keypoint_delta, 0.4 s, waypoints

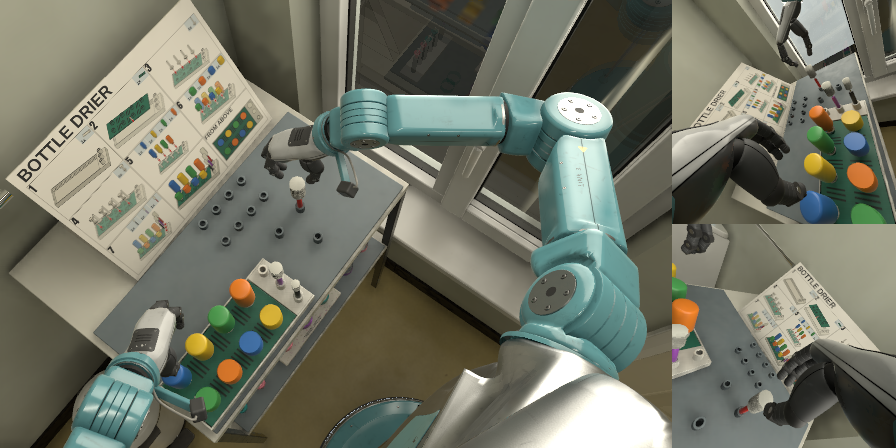R -62 875 425, 0 100 -1, -96 0 27, 37, tips 15 21 124, 21 73 126, 4 73 125. L -236 873 140, 0 100 1, 7 1 -100, 47, tips 15 -16 124, 21 -78 125, 4 -78 126. Base. Camera 1035, 1 93 36, 100 -1 0

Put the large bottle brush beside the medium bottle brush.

R500516501501500499502500500t500499500i500500500m500500500 L500500500500500495500500504t500500500i500500500m500500500
